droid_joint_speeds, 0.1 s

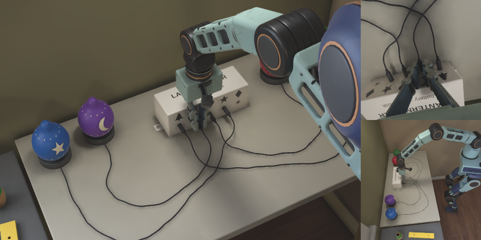R joints -21 66 -2 64 1 47 4, 637 221 48, 5 1 -100, -28 96 -1, 9. Torso joints 375. Base. Camera -323 402 1133, 66 -9 -74, -18 -98 -3

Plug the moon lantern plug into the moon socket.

[-0.02, 0.06, -0.02, -0.14, -0.01, 0.02, 0.02, 1.00, 0.000, -0.004, -0.001, 0.00]
